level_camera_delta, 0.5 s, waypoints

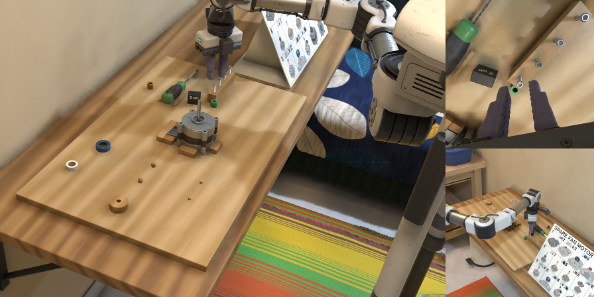R 56 798 1374, 0 100 0, 85 0 52, 23. Base. Camera 898, 6 60 80, 100 -9 0

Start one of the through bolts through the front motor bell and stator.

R500525499500500500500 B500500500
